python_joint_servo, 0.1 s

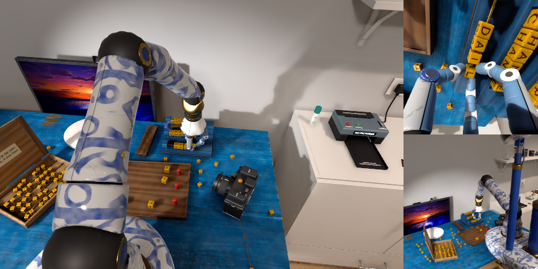R joints -3 56 -22 86 30 39 -18, 600 -108 49, 8 -1 -100, 97 -24 8, 18, tips 0 -17 146, 15 9 146, -14 8 147. Torso joints 589. Base. Camera -78 -167 731, 73 3 -68, 7 -100 3
arm.servo_j([-0.059, 0.970, -0.389, 1.505, 0.520, 0.683, -0.320])
arm.gripper.move(0.018)
arm.move_thumb(0.000, -0.017, 0.146)
arm.move_index(0.015, 0.009, 0.146)
arm.move_middle(-0.014, 0.008, 0.147)
torso.move(0.589)
base.move(0.000, 0.000, 0.000)

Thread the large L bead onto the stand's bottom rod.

arm.servo_j([-0.092, 0.969, -0.410, 1.515, 0.545, 0.686, -0.319])
arm.gripper.move(0.003)
arm.move_thumb(0.000, -0.015, 0.145)
arm.move_index(0.011, 0.006, 0.144)
arm.move_middle(-0.010, 0.006, 0.145)
